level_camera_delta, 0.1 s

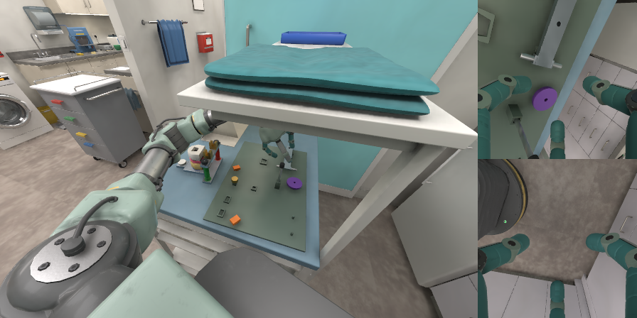R 482 424 -160, 0 100 0, 81 0 -59, 70, tips 0 -43 147, 38 22 147, -37 21 147. L 169 370 472, 54 84 -2, 68 -42 60, 64, tips 0 40 147, 35 -20 146, -35 -20 146. Base. Head 34 40. Camera 481, 0 65 76, 100 0 0

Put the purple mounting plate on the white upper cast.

R500500500500500500499t500500500i499500499m500500500 L534531450503504541501t500499500i500499500m500500500
